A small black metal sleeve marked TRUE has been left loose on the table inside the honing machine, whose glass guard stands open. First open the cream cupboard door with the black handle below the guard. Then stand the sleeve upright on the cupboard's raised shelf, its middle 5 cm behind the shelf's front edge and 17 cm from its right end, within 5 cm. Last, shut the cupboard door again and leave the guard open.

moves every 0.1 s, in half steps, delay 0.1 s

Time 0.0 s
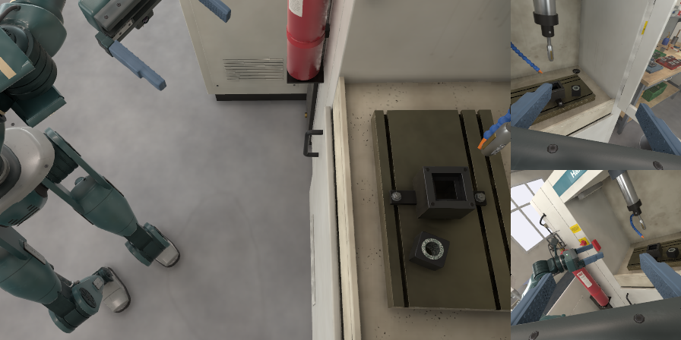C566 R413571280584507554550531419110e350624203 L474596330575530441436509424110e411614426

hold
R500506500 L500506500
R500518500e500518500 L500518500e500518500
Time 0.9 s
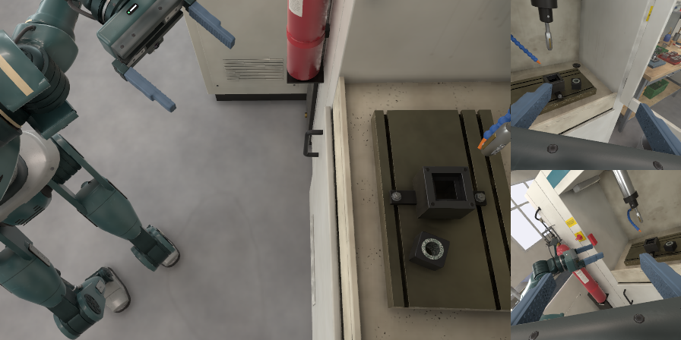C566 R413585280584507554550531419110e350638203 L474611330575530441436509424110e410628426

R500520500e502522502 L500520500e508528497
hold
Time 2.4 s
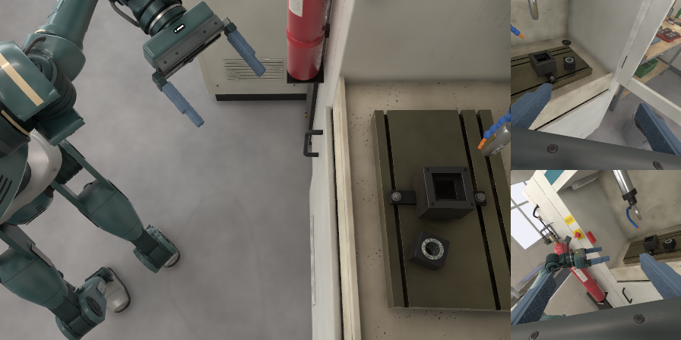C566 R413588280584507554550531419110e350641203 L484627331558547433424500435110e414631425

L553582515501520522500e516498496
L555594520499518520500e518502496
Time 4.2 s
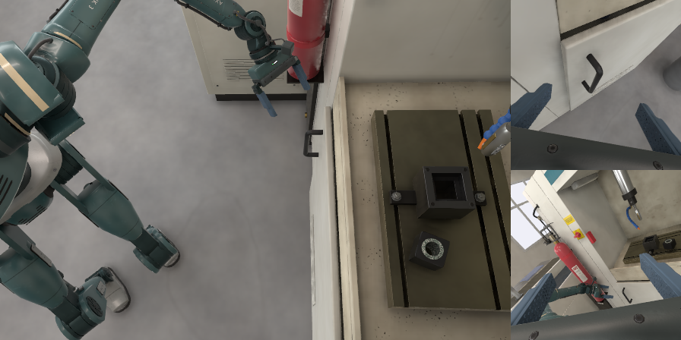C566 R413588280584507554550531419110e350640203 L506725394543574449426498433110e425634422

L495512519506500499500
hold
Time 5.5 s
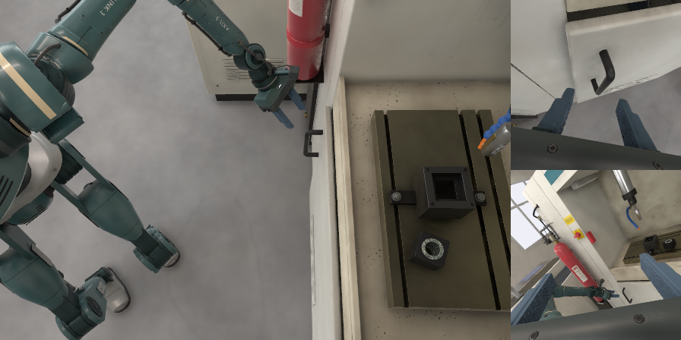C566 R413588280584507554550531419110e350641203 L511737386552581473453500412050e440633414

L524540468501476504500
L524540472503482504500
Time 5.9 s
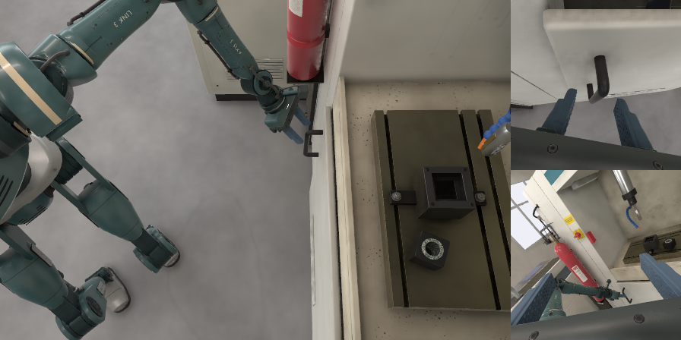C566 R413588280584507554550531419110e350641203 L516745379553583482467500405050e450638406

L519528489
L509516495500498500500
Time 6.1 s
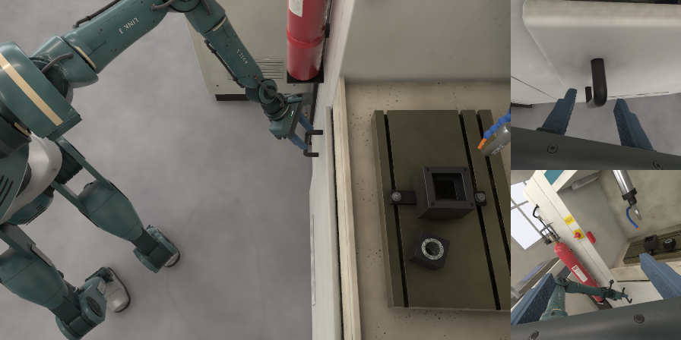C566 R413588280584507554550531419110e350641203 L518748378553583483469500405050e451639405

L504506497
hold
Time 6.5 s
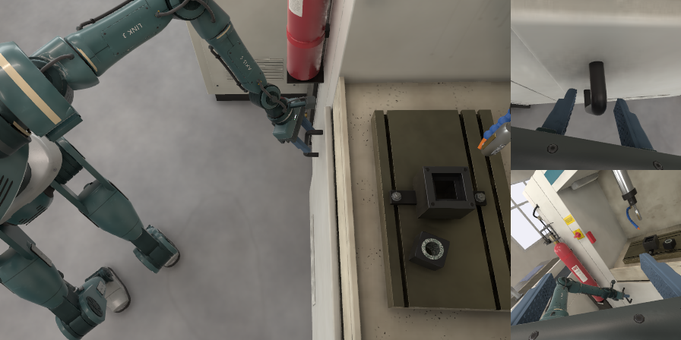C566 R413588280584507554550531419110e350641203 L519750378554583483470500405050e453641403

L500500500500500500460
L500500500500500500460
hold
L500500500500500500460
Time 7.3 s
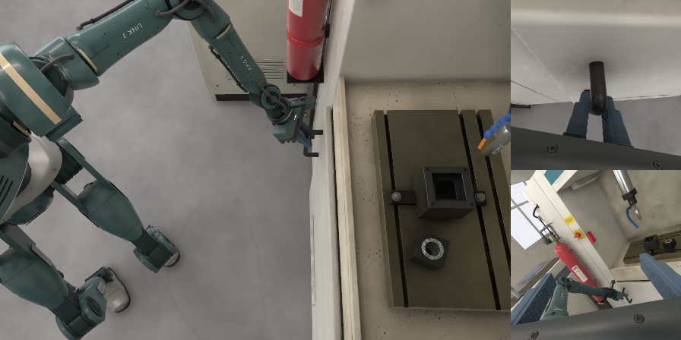C566 R413588280584507554550531419110e350641203 L519750378554583483470500404014e453641403

hold
L496500499
L480500499500494500500
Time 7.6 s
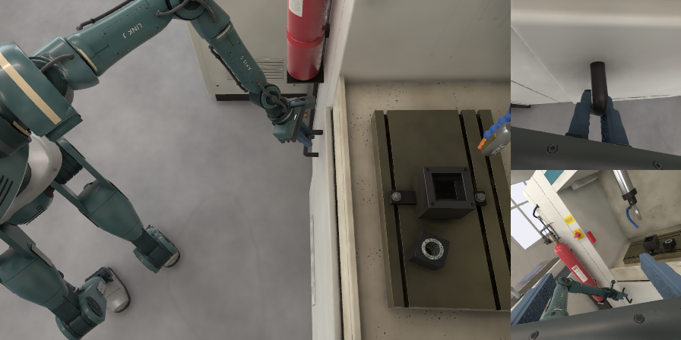C566 R413588280584507554550531419110e350641203 L519750378554583483470500404014e453641403

L461500497500486500500
L435500495500476500500
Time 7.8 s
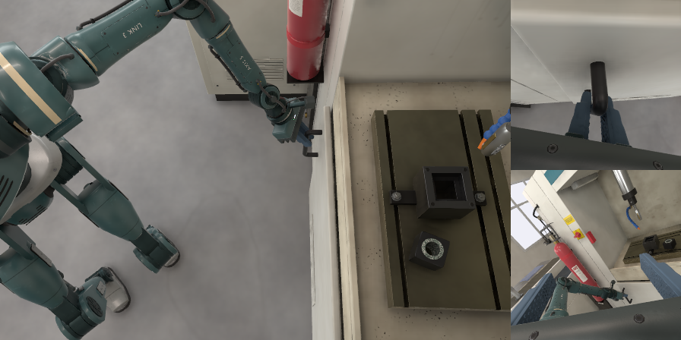C566 R413588280584507554550531419110e350641203 L518750378554583484472500404014e452641403

L414500492500470502500
L406502489500466502500
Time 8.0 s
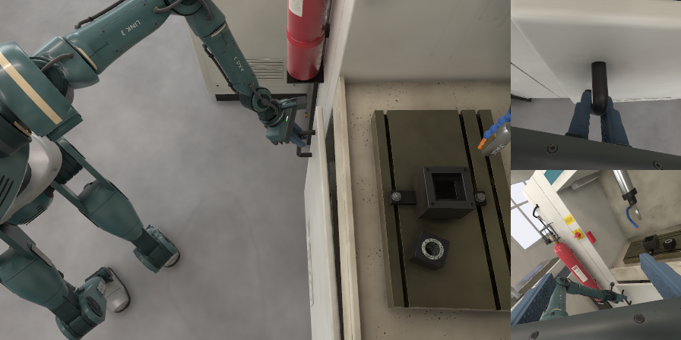C566 R413588280584507554550531419110e350641203 L510750377556583490482500402014e450638406

L409502487500466502500
L407502483500464500500
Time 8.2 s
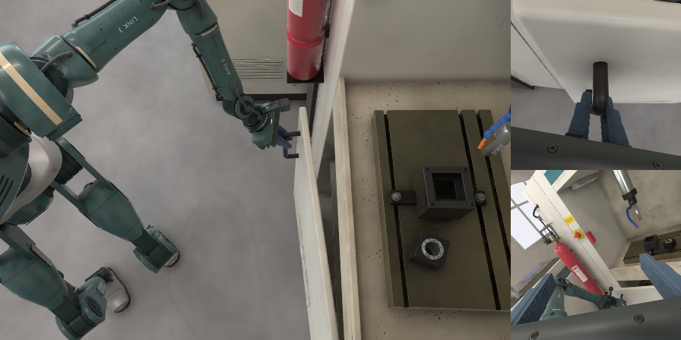C566 R413588280584507554550531419110e350641203 L502750377556583495491500400014e449638407

L408502479500464500500
L408504475498464500500
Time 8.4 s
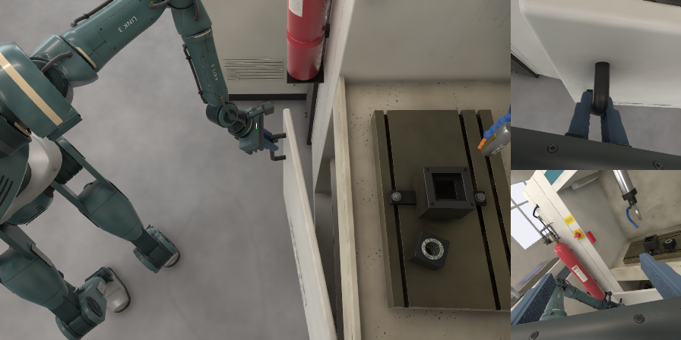C566 R413588280584507554550531419110e350641203 L490750375556583504507500400014e450638406

L409504472498464500500
L409506468498464502500
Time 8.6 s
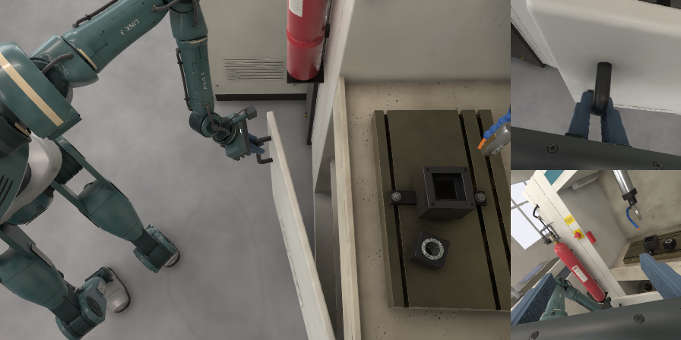C566 R413588280584507554550531419110e350641203 L480749372556582511519500402014e452641404

L410506464498464502500
L410506462498464502500
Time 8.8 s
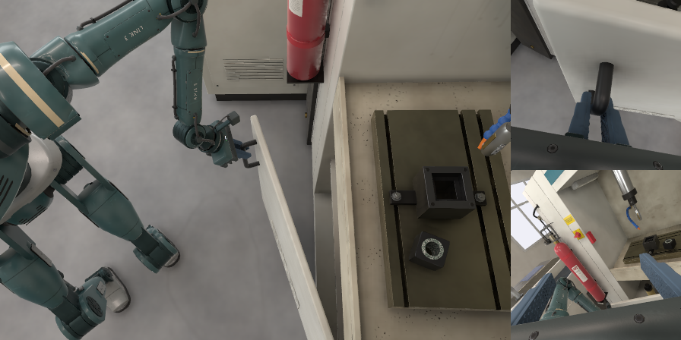C566 R413588280584507554550531419110e350641203 L473749370554582516528501404014e453642402

L411506458496464503500
L415506455496464503500
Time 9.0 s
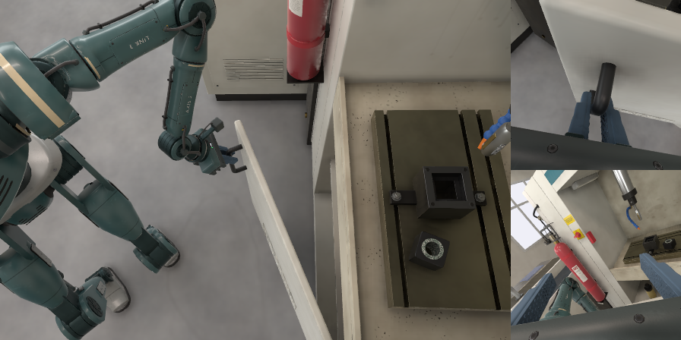C566 R413588280584507554550531419110e350641203 L464749366552582523540501408014e457647397

L414508451496464501500
L416508449498464500500e525568416
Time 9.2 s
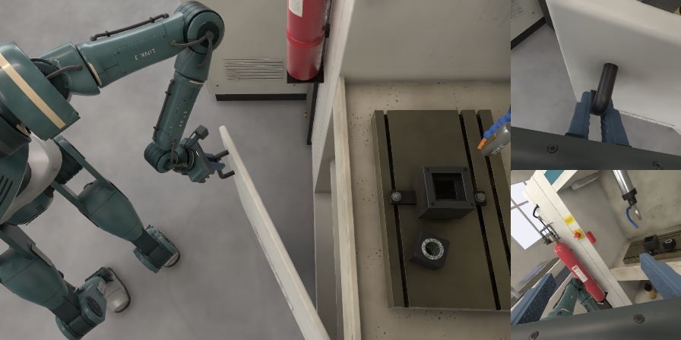C566 R413588280584507554550531419110e350641203 L453749361547582531554501416014e462657387

L418508445496462501500e516568413
L419508443496462501500e508566414
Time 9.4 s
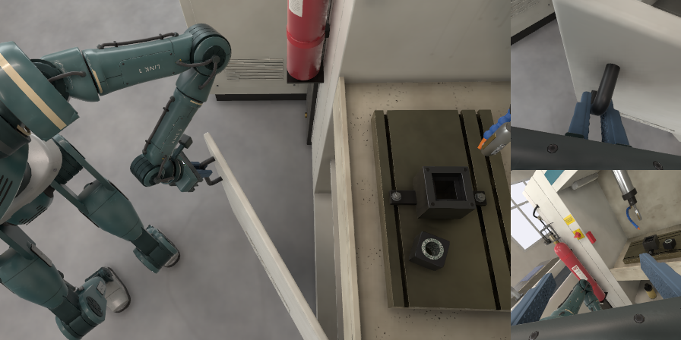C566 R413588280584507554550531419110e350640203 L444749355543582537564501423014e464664377

L421508440496464501500e500564415
L425508440496464501500e493558420
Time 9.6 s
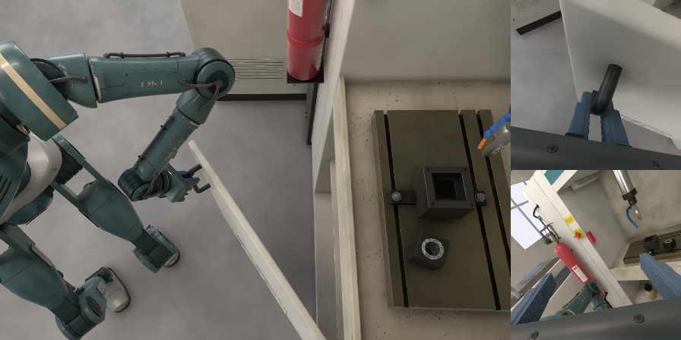C566 R413588280584507554550531419110e350641203 L438749351540582541571501430014e464667373

L431508443496466501500
L447508453496472501500
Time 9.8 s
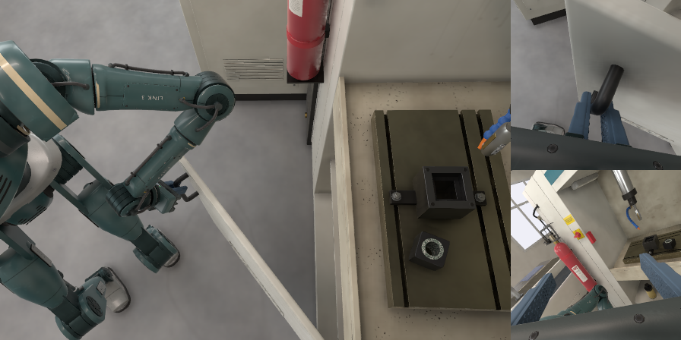C566 R413588280584507554550531419110e350640203 L430749345534582546579501439014e464674364

L463508467496480501500
L482508484496488501500
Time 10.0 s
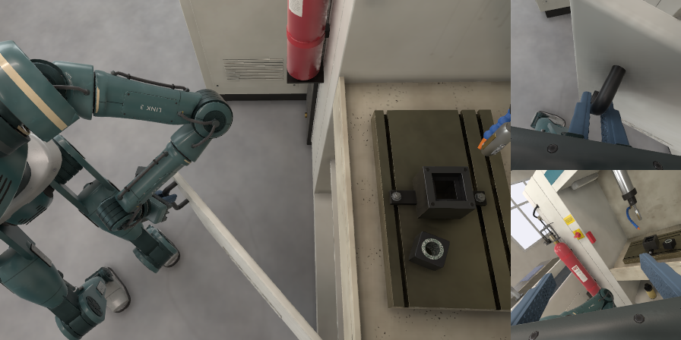C566 R413588280584507554550531419110e350640203 L424749339530582549585501447014e462678358

L493508495
hold
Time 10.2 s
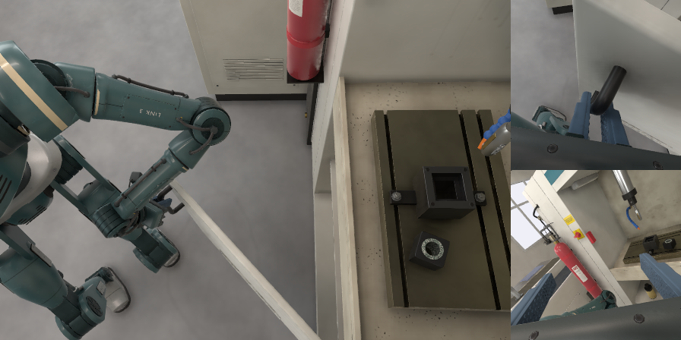C566 R413588280584507554550531419110e350640203 L421749337528582550587501450014e461680355

hold
L500506502498498500540
L500506502498498500540
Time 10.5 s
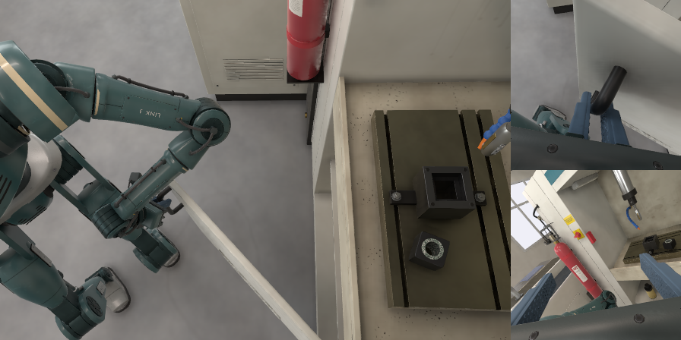C566 R413588280584507554550531419110e350640203 L421749337527582550587501451014e461680355

L500506502498498498540
L502500502498500498540
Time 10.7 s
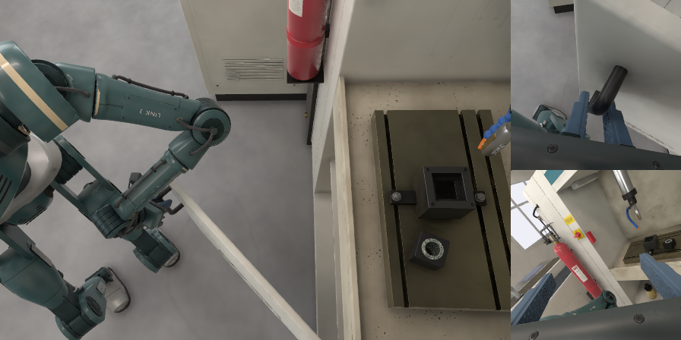C566 R413588280584507554550531419110e350641203 L421750337527583550587501451024e461680355

L500498500498500500538
hold
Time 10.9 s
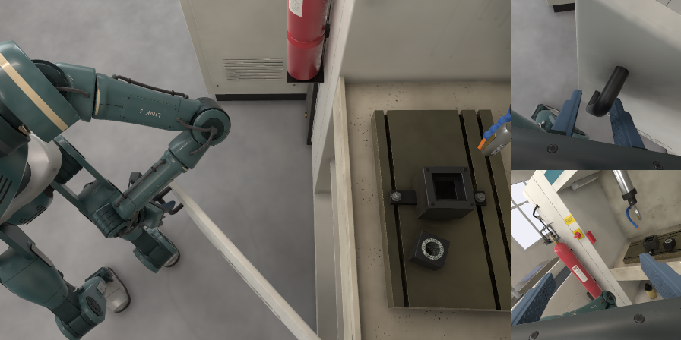C566 R413588280584507554550531419110e350640203 L421750337528583549587500451046e461680356

hold
hold
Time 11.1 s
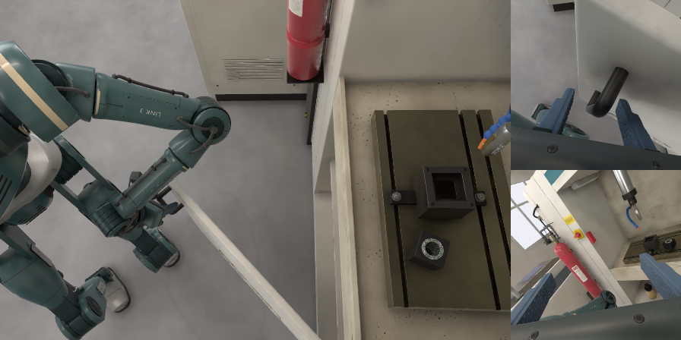C566 R413588280584507554550531419110e350640203 L421749337527583549587500451060e461680356

hold
hold
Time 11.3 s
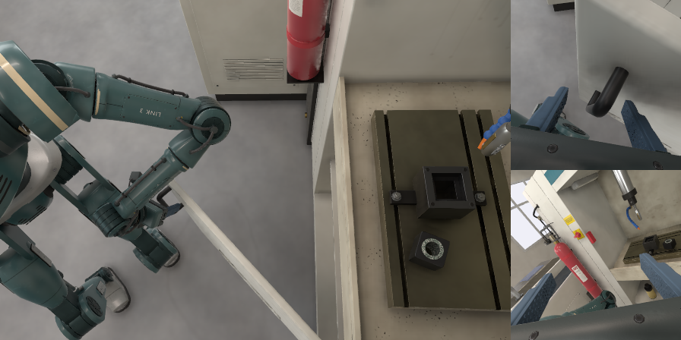C566 R413588280584507554550531419110e350640203 L421749337527583549587500451071e461680356

hold
L500498500
L499486494e507494489
L500468484500502500500e515482476
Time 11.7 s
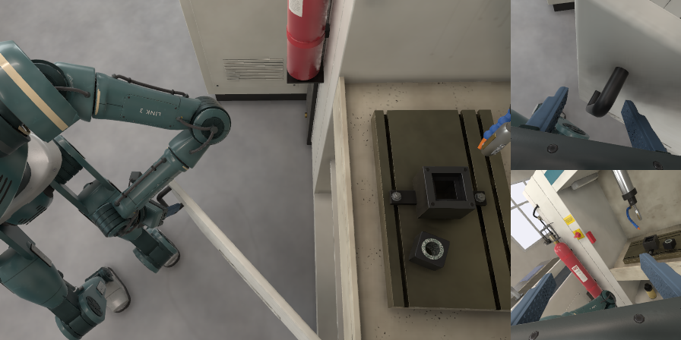C566 R413588280584507554550531419110e350640203 L421749337527583549587500451071e462680355

L504446469496508503500e525462460
L514428454493514505500e537434450
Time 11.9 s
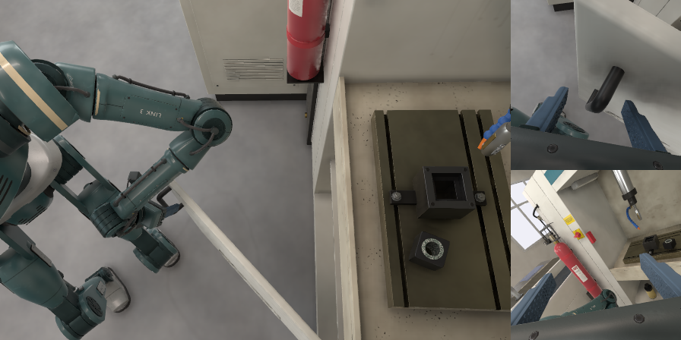C566 R413588280584507554550531419110e350640203 L421746336527583548587500451071e463679354

L528420442489522508500e541418460
L541422436485528510500e533420489
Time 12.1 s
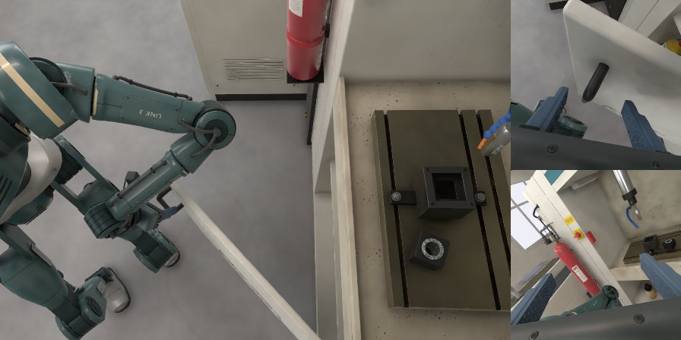C566 R413588280584507554550531419110e350640203 L423737329528586543584500445071e468668347

L554428436486530512500e527424518
L566432438488532512500e521426533
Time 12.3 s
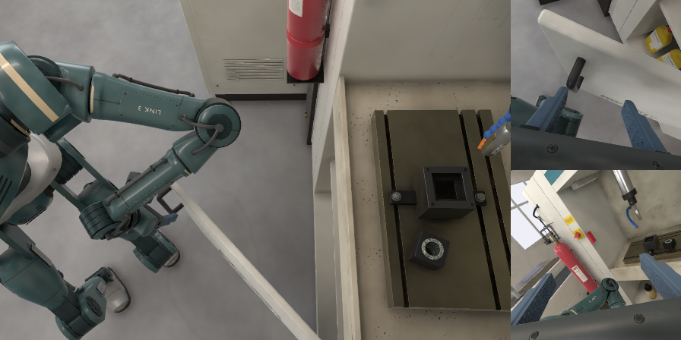C566 R413588280584507554550531419110e350640203 L428729323529589535577500436071e471660348

L577436447491534507500
L589440457496534503500
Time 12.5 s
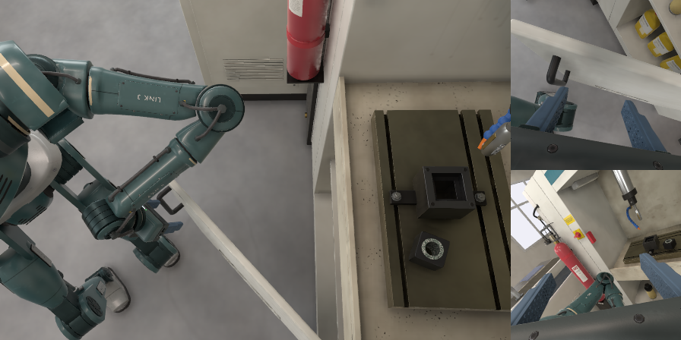C566 R413588280584507554550531419110e350640203 L435722316529592528569500428071e473652353

L597444468502532498500
L602448478505530493500
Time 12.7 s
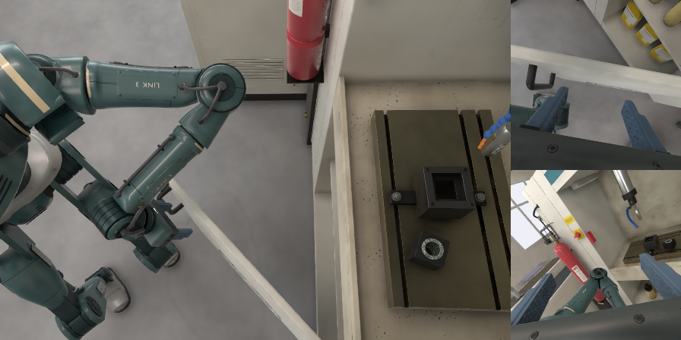C566 R413588280584507554550531419110e350640203 L445716312531592524560500420071e473646358

L607450487507528489500
L610454493508528485500
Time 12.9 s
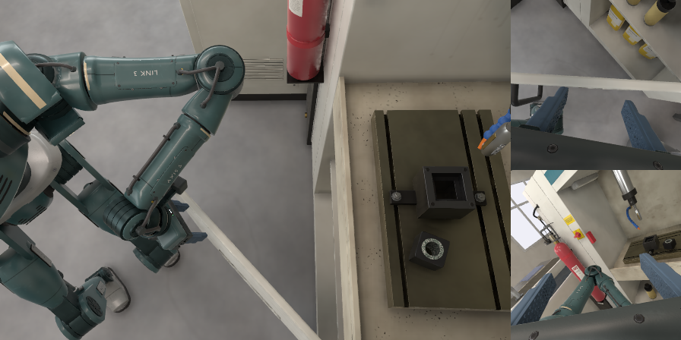C566 R413588280584507554550531419110e350640203 L456710310536591522551500414071e473642363

L611456497508526483500
L611456497507526481500
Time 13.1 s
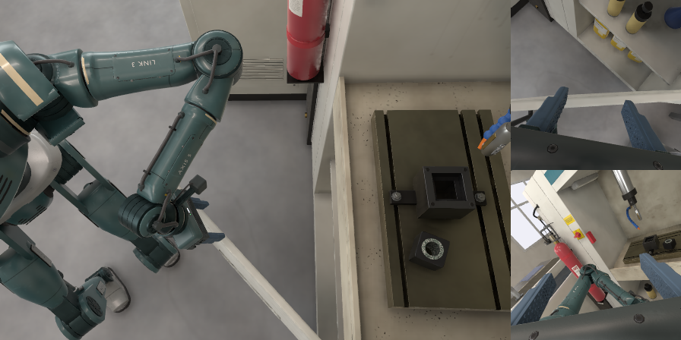C566 R413588280584507554550531419110e350640203 L465707310541589521545500411071e473641365

L610454495505528481500
L610454491506528483500e490480530
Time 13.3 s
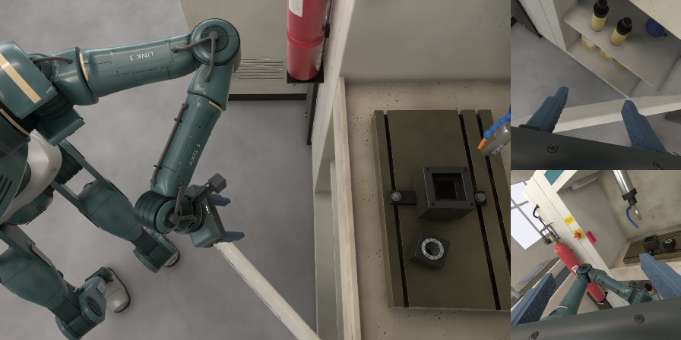C566 R413588280584507554550531419110e350640203 L479701309550584518534500406071e471638371

L609452485504528485500e492482527
L606450481502528488500e493490521
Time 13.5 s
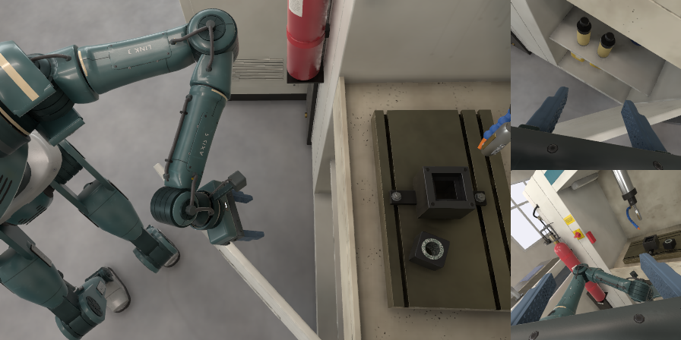C566 R413588280584507554550531419110e350640203 L488697308555582515527500404071e471637372

L602450478502528488500
L601448472501528490500
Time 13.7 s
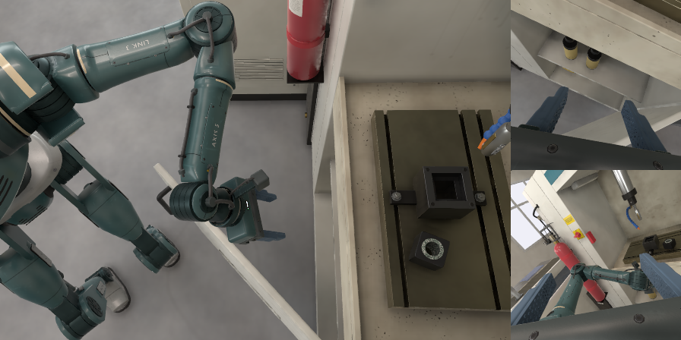C566 R413588280584507554550531419110e350641203 L499692306560580510517500401071e470636375

L598448466499530492500
L598448462499530494500
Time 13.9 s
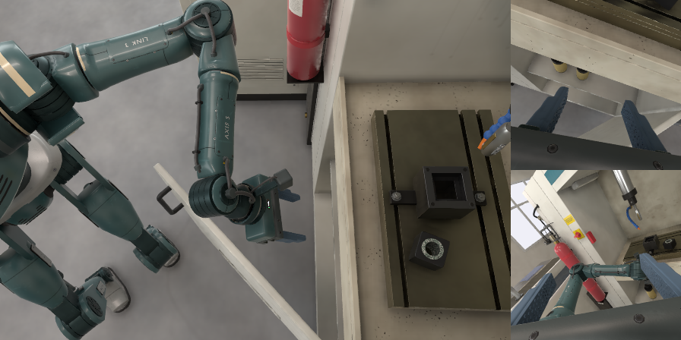C566 R413588280584507554550531419110e350640203 L513686303564577503504500400071e470634375

L598452462499530494500
L600452464499530492500
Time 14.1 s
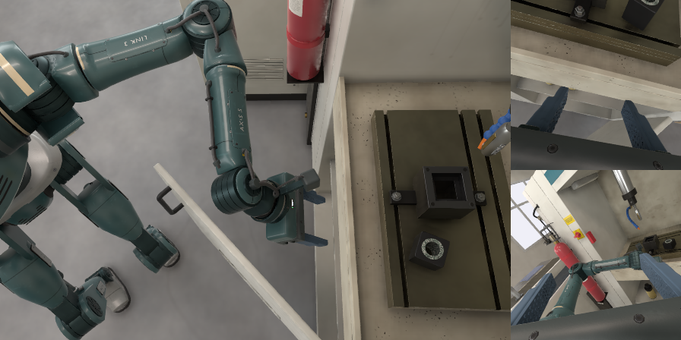C566 R413588280584507554550531419110e350640203 L520682300565576498496500400071e470634375

L598456468499528490500
L597460470497528490500e508488471
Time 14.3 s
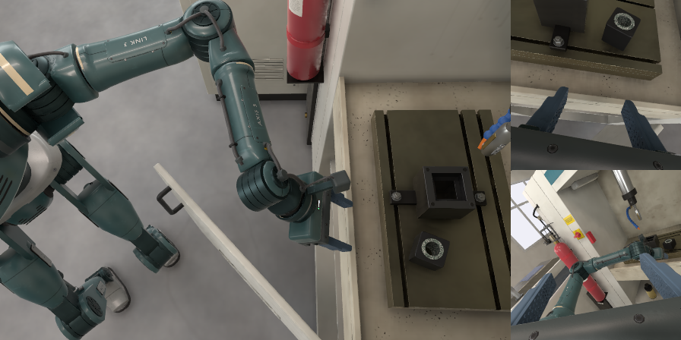C566 R413588280584507554550531419110e350640203 L534676296566574489483500401071e471633371

L585470474497524492500
L566478481497518494500
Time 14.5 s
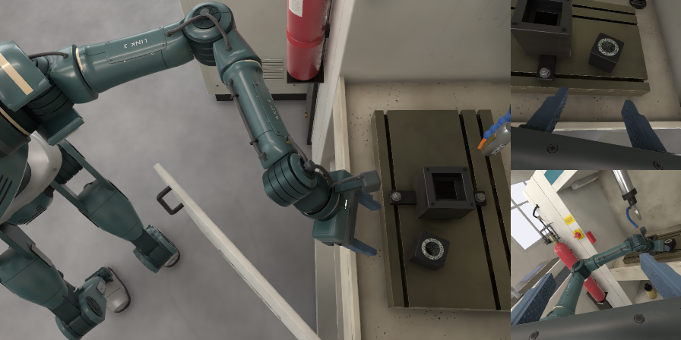C566 R413588280584507554550531419110e350640203 L544672293567572482474500403071e472631368

L538488487497512496500
L515496494
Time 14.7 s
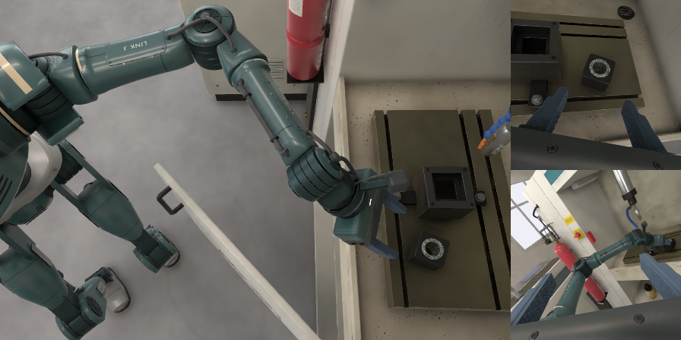C566 R413588280584507554550531419110e350640203 L550670291567571478469500405071e472631366

L502500498
hold
